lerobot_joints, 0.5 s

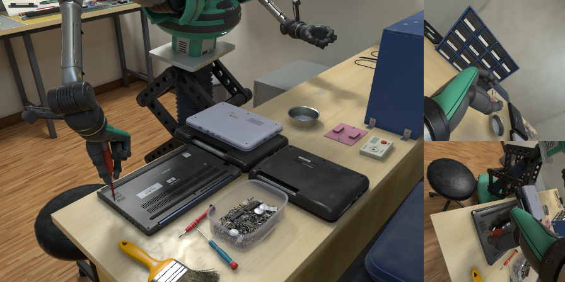R joints 14 115 -61 76 -27 75 8, 205 -649 98, 20 -12 -97, -41 89 -20, 10, tips 16 33 124, 24 59 125, 6 56 125, -10 43 56, -22 42 51. L joints -66 59 31 138 41 22 95, 363 211 207, 37 -93 -2, -93 -36 -3, 42, tips 15 -18 124, 23 -75 126, 6 -75 125, -10 -40 66, -21 -39 60. Torso joints 228. Base. Camera 765 -1092 584, -47 72 -51, 84 54 -2
{"right_j1.pos": 13.6, "right_j2.pos": 115.1, "right_j3.pos": -61.5, "right_j4.pos": 75.7, "right_j5.pos": -27.1, "right_j6.pos": 75.3, "right_j7.pos": 7.6, "right_grip.pos": 10, "right_thumb_x.pos": 16.1, "right_thumb_y.pos": 32.9, "right_thumb_z.pos": 124.0, "right_index_x.pos": 23.7, "right_index_y.pos": 59.0, "right_index_z.pos": 125.4, "right_middle_x.pos": 6.3, "right_middle_y.pos": 56.3, "right_middle_z.pos": 124.8, "right_ring_x.pos": -9.8, "right_ring_y.pos": 43.5, "right_ring_z.pos": 55.8, "right_little_x.pos": -21.6, "right_little_y.pos": 42.3, "right_little_z.pos": 50.5, "left_j1.pos": -66.2, "left_j2.pos": 58.6, "left_j3.pos": 31.3, "left_j4.pos": 137.5, "left_j5.pos": 41.2, "left_j6.pos": 22.2, "left_j7.pos": 94.6, "left_grip.pos": 44, "left_thumb_x.pos": 14.5, "left_thumb_y.pos": -18.1, "left_thumb_z.pos": 124.5, "left_index_x.pos": 23.2, "left_index_y.pos": -74.8, "left_index_z.pos": 125.6, "left_middle_x.pos": 5.9, "left_middle_y.pos": -74.9, "left_middle_z.pos": 125.4, "left_ring_x.pos": -10.2, "left_ring_y.pos": -40.4, "left_ring_z.pos": 66.1, "left_little_x.pos": -21.4, "left_little_y.pos": -38.8, "left_little_z.pos": 59.6, "t1.pos": 228.2, "forward.pos": 0.0, "left.pos": 0.0, "turn_left.pos": 0.0}

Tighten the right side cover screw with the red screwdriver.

{"right_j1.pos": 11.1, "right_j2.pos": 117.3, "right_j3.pos": -53.9, "right_j4.pos": 85.3, "right_j5.pos": -56.7, "right_j6.pos": 74.0, "right_j7.pos": -31.5, "right_grip.pos": 1, "right_thumb_x.pos": 17.3, "right_thumb_y.pos": 49.8, "right_thumb_z.pos": 118.1, "right_index_x.pos": 21.8, "right_index_y.pos": 49.3, "right_index_z.pos": 122.0, "right_middle_x.pos": 6.0, "right_middle_y.pos": 52.0, "right_middle_z.pos": 122.7, "right_ring_x.pos": -9.9, "right_ring_y.pos": 43.6, "right_ring_z.pos": 55.7, "right_little_x.pos": -21.2, "right_little_y.pos": 42.4, "right_little_z.pos": 50.5, "left_j1.pos": -66.2, "left_j2.pos": 58.7, "left_j3.pos": 31.3, "left_j4.pos": 137.5, "left_j5.pos": 41.2, "left_j6.pos": 22.3, "left_j7.pos": 94.7, "left_grip.pos": 44, "left_thumb_x.pos": 14.6, "left_thumb_y.pos": -18.2, "left_thumb_z.pos": 124.5, "left_index_x.pos": 23.2, "left_index_y.pos": -74.9, "left_index_z.pos": 125.5, "left_middle_x.pos": 5.9, "left_middle_y.pos": -75.0, "left_middle_z.pos": 125.4, "left_ring_x.pos": -10.2, "left_ring_y.pos": -40.5, "left_ring_z.pos": 65.6, "left_little_x.pos": -21.1, "left_little_y.pos": -38.8, "left_little_z.pos": 59.6, "t1.pos": 228.2, "forward.pos": 0.0, "left.pos": 0.0, "turn_left.pos": 0.0}
